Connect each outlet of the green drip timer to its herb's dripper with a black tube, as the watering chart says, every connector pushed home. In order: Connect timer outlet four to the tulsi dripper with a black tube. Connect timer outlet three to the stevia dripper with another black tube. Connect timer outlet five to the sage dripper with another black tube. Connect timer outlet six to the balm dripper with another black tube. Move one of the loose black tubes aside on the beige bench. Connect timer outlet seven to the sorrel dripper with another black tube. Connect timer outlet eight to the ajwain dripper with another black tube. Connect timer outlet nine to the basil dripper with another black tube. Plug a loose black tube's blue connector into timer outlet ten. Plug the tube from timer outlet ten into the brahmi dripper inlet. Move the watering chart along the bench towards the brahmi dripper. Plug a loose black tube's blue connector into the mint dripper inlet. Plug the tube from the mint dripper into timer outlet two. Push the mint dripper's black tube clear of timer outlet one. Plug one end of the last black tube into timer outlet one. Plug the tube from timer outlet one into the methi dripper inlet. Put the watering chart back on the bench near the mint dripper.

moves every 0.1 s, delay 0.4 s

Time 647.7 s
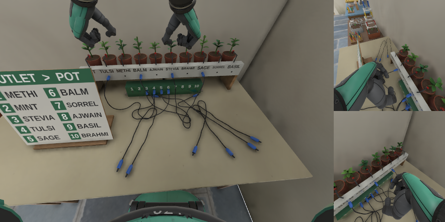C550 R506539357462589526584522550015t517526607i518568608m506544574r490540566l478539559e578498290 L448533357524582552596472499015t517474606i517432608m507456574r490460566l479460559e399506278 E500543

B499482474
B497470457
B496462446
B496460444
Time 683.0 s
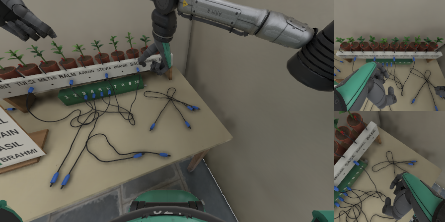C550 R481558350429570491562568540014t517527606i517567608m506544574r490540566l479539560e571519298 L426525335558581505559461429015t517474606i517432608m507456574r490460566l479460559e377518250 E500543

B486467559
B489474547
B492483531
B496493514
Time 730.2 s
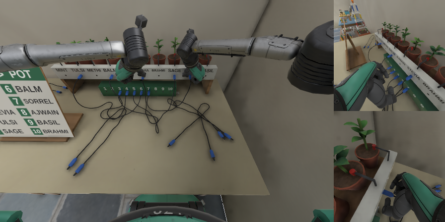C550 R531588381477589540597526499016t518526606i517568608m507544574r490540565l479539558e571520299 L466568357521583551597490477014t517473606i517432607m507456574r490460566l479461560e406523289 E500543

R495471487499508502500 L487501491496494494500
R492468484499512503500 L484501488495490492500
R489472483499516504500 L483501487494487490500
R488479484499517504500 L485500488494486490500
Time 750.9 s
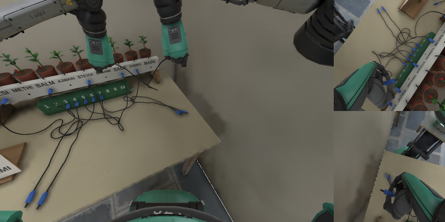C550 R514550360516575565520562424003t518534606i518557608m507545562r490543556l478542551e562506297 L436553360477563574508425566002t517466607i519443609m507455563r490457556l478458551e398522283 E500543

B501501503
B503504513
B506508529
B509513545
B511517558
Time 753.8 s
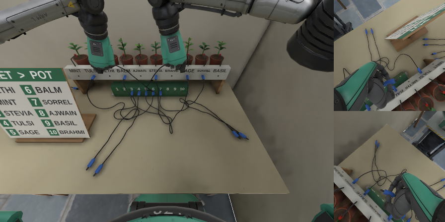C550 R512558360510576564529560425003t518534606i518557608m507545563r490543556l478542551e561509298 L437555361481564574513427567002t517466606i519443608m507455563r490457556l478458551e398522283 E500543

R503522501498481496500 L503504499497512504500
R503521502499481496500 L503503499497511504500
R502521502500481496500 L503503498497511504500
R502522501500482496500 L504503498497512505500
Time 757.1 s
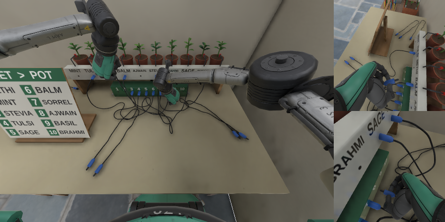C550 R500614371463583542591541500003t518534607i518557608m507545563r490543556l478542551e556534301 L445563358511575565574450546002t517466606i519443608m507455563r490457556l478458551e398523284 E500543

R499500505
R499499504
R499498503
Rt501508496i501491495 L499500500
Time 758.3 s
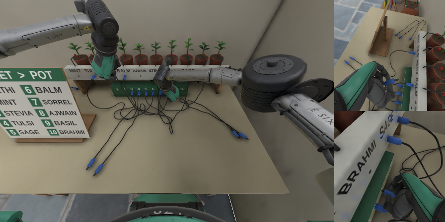C550 R500614375463583542591541500003t518534606i523557609m507545563r490543556l478542551e553536301 L444563358511575565574450546002t517466606i519443608m507455563r490457556l478458551e398523284 E500543

hold
R499499502
R499499505t502513493i502484490
R499499506t502512494i502485491
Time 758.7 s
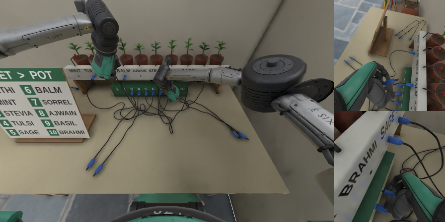C550 R500614376463583542591541500002t518535606i520557608m507545563r490543556l478542551e553536301 L444563358511575565574450546002t517466606i519443608m507455563r490457556l478458551e398523283 E500543

R499499507t503515493i503483489
R499499509t503517491i504481487
R500499510t504519490i505480486 L500500501
R499499512501500500500t505520489i506478484
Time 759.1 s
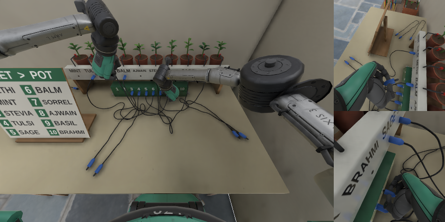C550 R500614377463583542591541500002t518535605i519557608m507545563r490543556l478542551e552536301 L444563358511575565574450546002t517466606i519443608m507455563r490457556l478458551e398523284 E500543

R499498512i505478484
R499498510t504520488
hold
hold
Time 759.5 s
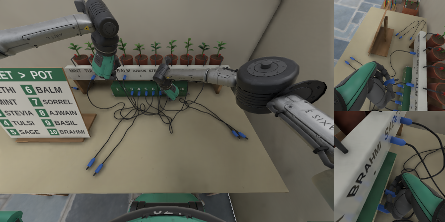C550 R500614378463583542591541500001t516535605i518557608m507545563r490543556l478542551e550537302 L444562358511575565574450545002t517466606i519443608m507455563r490457556l478458551e398523284 E500543

hold
hold
hold
R499498505
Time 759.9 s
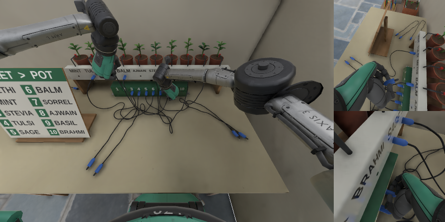C550 R500614379463583542591541500001t516536605i518558608m507545563r490543556l478542551e549538302 L444562358511575565574450545002t517466606i519443608m507455563r490457556l478458551e398523284 E500543

R500498502
R500498499
R500499498
R500499498
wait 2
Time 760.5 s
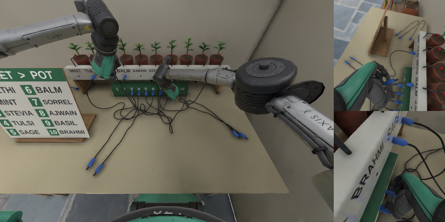C550 R500614379463582543591541500001t516536605i518558608m507545563r490543556l478542551e550537301 L444562358511575565574450546002t517466606i519443608m507455563r490457556l478458551e398523284 E500543

hold
Rt502516491i503483489
Rt501506497i501493497
Rt500499500i499500500
Ri499501500
Rt500498500i500501499
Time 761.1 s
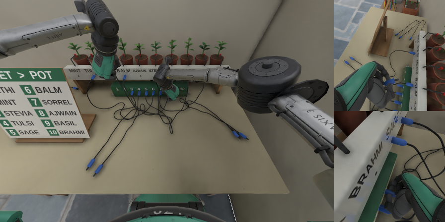C550 R500614378463582543591541500001t517536605i519558608m507545563r490543556l478542551e551537301 L444563358511575565574450546002t517466606i519443608m507455563r490457556l478458551e398523283 E500543

Rt500497500i500501499
Rt500494500i500506499m500499502r500499501l500499501
Rt500491501i499509499m500499506r500500503l501498504
Rt500495500m500498507r500499505
Rt500498500i499503499m499499507r500497505l501498505
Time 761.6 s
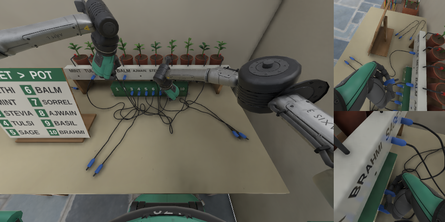C550 R500614378463582543591541500004t517534606i518560609m507545563r490543556l478542551e551537301 L444563358511575565574450546002t517466606i519443608m507455563r490457556l478458551e398523283 E500543

Rm499500506r500498505l500500503
R501497499i500499500r500499504l500500503
R502494496l500500502
R504492492m500500501r500500502
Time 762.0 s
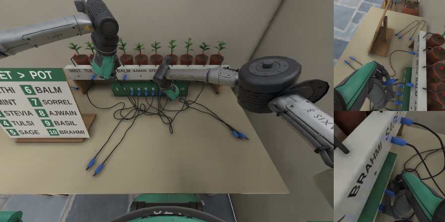C550 R500614378463582543591541500016t517526606i517568608m507544568r490543559l478541554e551537301 L444563358511575565574450546002t517466606i519443608m507455563r490457556l478458551e398523283 E500543

R504491488r500500502
R504493485499500500500l501500501e513487500
R502495482e511488500
R502496481l501499501e512491500
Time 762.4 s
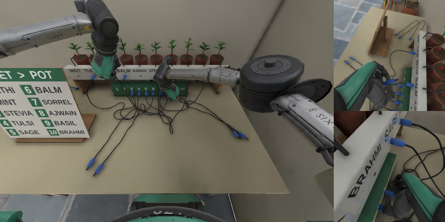C550 R501613377463582543591541500015t517526606i517568608m506543573r490541564l478540558e552536301 L444563358511575565574450546002t517466606i519443608m507455563r490457556l478458551e398523283 E500543

R502495481 L500500500
R502491484 L501502501
R502483487500500499500 L503503502500501501500
R503474488 L505506502499503501500
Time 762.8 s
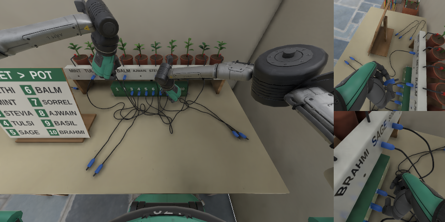C550 R502610371463583542591541500015t517526606i517568608m506543574r490541566l479540559e558531301 L444563358511575565574450546002t517466606i519443608m507455563r490457556l478458551e398523283 E500543

R505466488501501499500 L507508503499504501500
R509459488502501498500 L511508505498507502500
R514456488502501497500 L514506507497511503500
R518460491503501497500 L517502507497515504500
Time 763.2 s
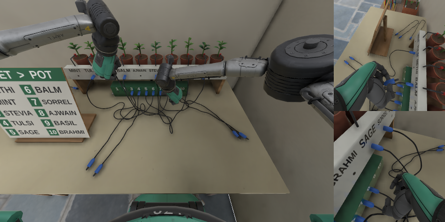C550 R503606364463583543591541500015t517526606i517568608m506543574r490541566l479539560e563527301 L445563358511575565574450545002t517466606i519443608m507455563r490457556l478458551e398523284 E500543

R520467494504502497500 L519500507497517505500
R522476498504502496500 L519502508497517506500
R522481500504502496500 L518507509497517506500
R523483501504502496500 L517518510497517505500
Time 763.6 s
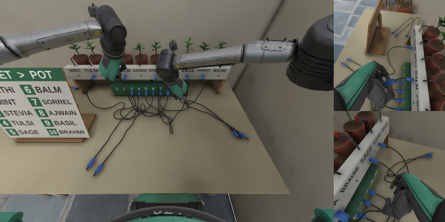C550 R507590360466582545592538500015t517526606i517568608m506543574r490541566l479539560e570518299 L449567360515578561580454539002t517466606i519443608m507455563r490457556l478458551e401524286 E500543

R522482501505502496500 L516530511498517505500
R518481499504501497500 L513540511499513504500t502489495i502513492e511511507
R513480497502501498500 L508543509499509503500t502486494i503515490
R508484497501501499500 L504535507500505502500t503484492i503517488
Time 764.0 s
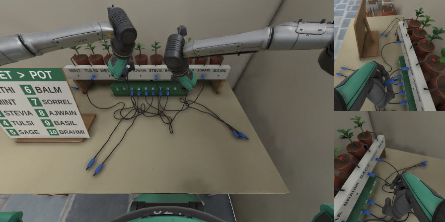C550 R516578359471581551594534500015t517526606i517568608m506543574r490541566l479539560e577511296 L457568364523582552591462520002t517466606i519443608m507455563r490457556l478458551e406523290 E500543

R504490497 L502524504t503482491i501518487
R501495498501500499500 L501511502t504480489i504520486
L500503500t503484492i504516489
R500499500500500500500 Lt502488494i502512492m500499499r500499499l500500499
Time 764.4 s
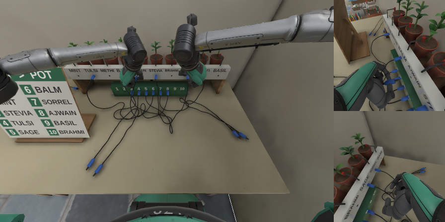C550 R524570359475579556595530500015t517526606i517568608m506543574r490541566l479539560e582507292 L463583368527585545595469503001t517466606i521443608m507455563r490457556l478458551e411527292 E500543

Lt502490496i502511494
R500500500
Li501511493
hold
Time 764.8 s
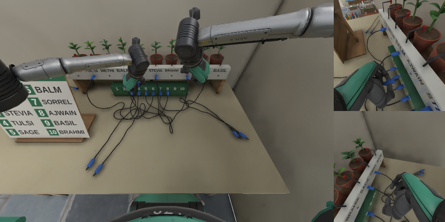C550 R525567358476579557596529500015t517526606i517568608m506543574r490541566l479539560e583506291 L464590369527585544595469501001t517466606i518444608m507455563r490457556l478458551e412530293 E500543

hold
L500499505498500500500
L500498511496500499500t502491496i502509495m500501501r500501501l501500501
L501497514495499499500
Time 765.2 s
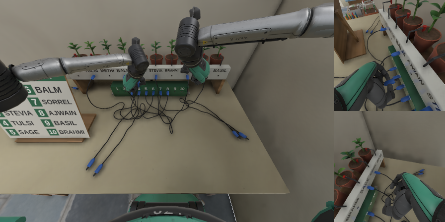C550 R525567358476579557596529500015t517526606i517568608m506543574r490541566l479539560e583506291 L464590369527585545595469501002t517466607i518443608m507454562r490456555l478458550e412530293 E500543

L501497513494499499500t501492496i501508495
L501497513495499499500t501493497
L500497512496500499500i501508496
L500498509497500499500i501507496
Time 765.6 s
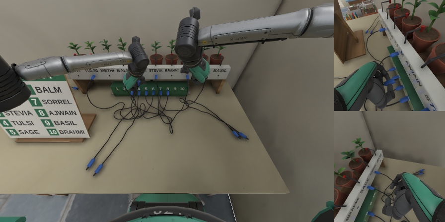C550 R525567358476579557596529500015t517526606i517568608m506543574r490541566l479539560e583506292 L463590371528586542595469502002t517466607i519444608m507454562r490456555l478458550e414530294 E500543

L500499507
L500499505
L500499505
L500499504
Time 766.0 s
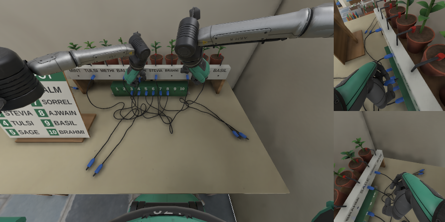C550 R525567358476579557596529500015t517526606i517568608m506543574r490541566l479539560e583506291 L464589377528589536594468505002t518466607i518443608m507455563r490457556l478458551e420530296 E500543

L501499503t501494497
L501498502
L501497502t501493497
L500498502t501492496i502509495
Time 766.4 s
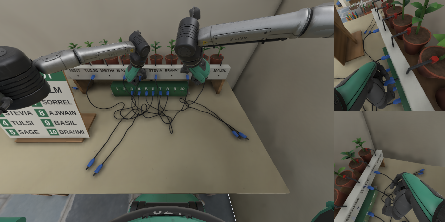C550 R525567358476579557596529500015t517526606i517568608m506543574r490541566l479539560e583506291 L464588379529589535594467506002t518466607i518443608m507455563r490457556l478458551e422530297 E500543

Lt501490495i502510494
Lt501489495i502511494
Lt502488494i503512493
L501499502t502485492i503515491
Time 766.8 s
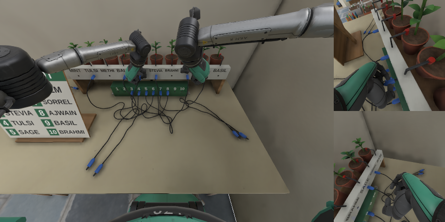C550 R525567358476579557596529500015t517526606i517568608m506543574r490541566l479539560e583506292 L464588380529589535594467506002t518466607i518443608m507455563r490457556l478458551e423530298 E500543

L501499503t503478487i505521485
L502499505
L502499507i505522484
L503499509t504479487
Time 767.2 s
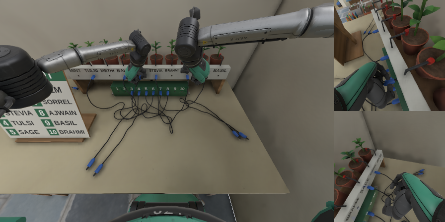C550 R525567358476579557596529500015t517526606i517568608m506543574r490541566l479539560e583506292 L464588380529589535594467506002t517466606i518443608m507455563r490457556l478458551e423530298 E500543

L503498509
L503498510
L504498511
L504498512
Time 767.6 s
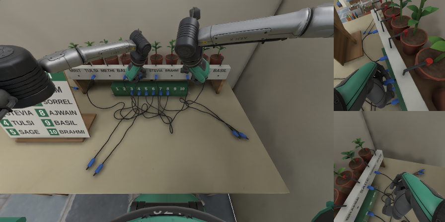C550 R525567358476579557596529500015t517526606i517568608m506543574r490541566l479539560e583506292 L464588381529589535594467506001t516465606i518443608m507455563r490457556l478458551e425530298 E500543

hold
hold
hold
hold
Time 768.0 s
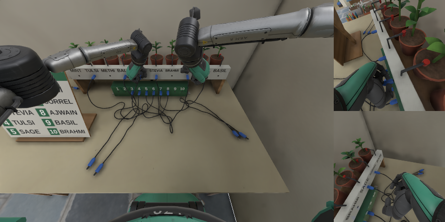C550 R525567358476579557596529500015t517526606i517568608m506543574r490541566l479539560e584506292 L464588383529589535594467507000t514464605i518442608m507455563r490457556l478458551e427531299 E500543

hold
L504500509
L504501508
L504501508
L504502507
hold
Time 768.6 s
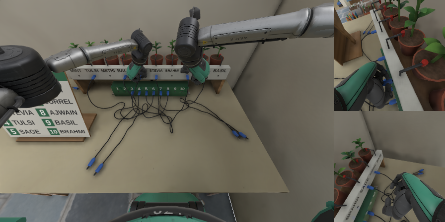C550 R525567358476579557596529500015t517526606i517568608m506543574r490541566l479539560e584506293 L465588384528589535594467507000t513463604i518442608m507455563r490457556l478458551e428531300 E500543

hold
L504499504
hold
L504499504
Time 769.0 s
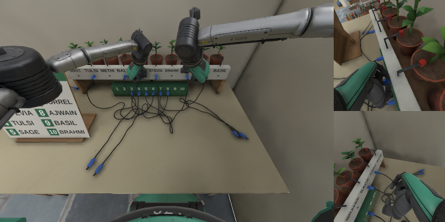C550 R525567358476579557596529500015t517526606i517568608m506543574r490541566l479539560e584506292 L465589384529589535594467507000t514463604i518442608m507455563r490457556l478458551e428531299 E500543

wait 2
L502498502
L501498500
L500497499
L499497497
hold
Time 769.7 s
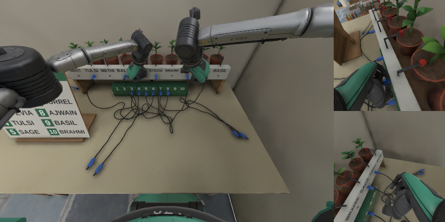C550 R525567358476579557596529500015t517526606i517568608m506543574r490541566l479539560e584506292 L465589384529589535594467506000t514463604i518442608m507455563r490457556l478458551e428531299 E500543

R500499499
hold
hold
L500499499
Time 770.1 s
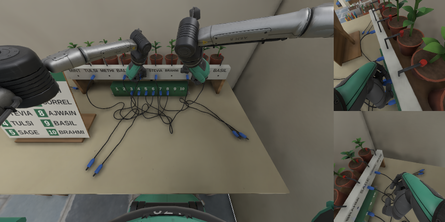C550 R525568358476579557596529500015t517526606i517568608m506543574r490541566l479539560e583506291 L464588383529589535594467506000t515464605i518442608m507455563r490457556l478458551e426530298 E500543

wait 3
Lt503487493i503515492
Lt500498499i500503499
Lt500501500i500499500
Lt500501500
Lt500502500i500499499
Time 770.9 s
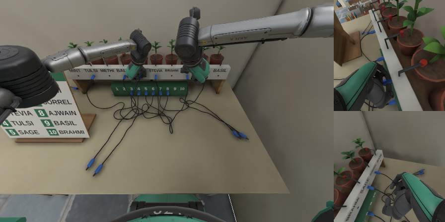C550 R525567358476579557596529500015t517526606i517568608m506543574r490541566l479539560e583506291 L464588383529589535594467506000t515464605i518442608m507455563r490457556l478458551e426530298 E500543

Lt500503500i500499499
Lt500508500i499492499m500501503r500501502l500501502
Lt502509501i499490498m500501506r500503504l500501503
Lt502505500i499494499r500502506l501502506
Lm500500506r500501504l500501504
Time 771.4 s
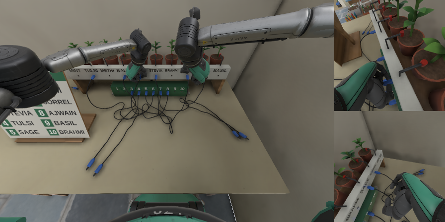C550 R525567358476579557596529500015t517526606i517568608m506543574r490541566l479539560e583506291 L464588383529589535594467506004t515466606i518440609m507455563r490457556l478458551e426530298 E500543

L499498499t501499500m499500506r500500502l500500503
L498496498r500500502l500500502
L497492496
L496488495m500500501r500500502
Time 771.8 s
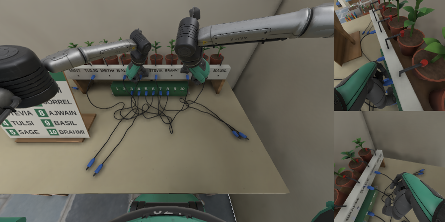C550 R525567358476579557596529500015t517526606i517568608m506543574r490541566l479539560e583506291 L464588383529589535594467506016t516475606i517431607m507456568r490460560l478459554e426530298 E500543

L495484494r500500502l500500501
R500499498 L496482494r500500502
R502498496498500500500 L496480493500501500500m500500501r500500502
R505497492496501501500 L499476492500503500500
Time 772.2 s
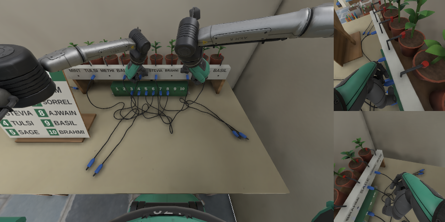C550 R525567358476579557596529500015t517526606i517568608m506543574r490541566l479539560e583506291 L463587382529589535594467506015t517474606i517432607m506457573r490460563l478460558e425530298 E500543

R509495488495502502500 L501471490501506499500l501501501
R513493482492506502500 L503465486502510499500i500501500
R514493478490510503500 L504463484503513499500
R511494478490513504500 L505469484503515499500
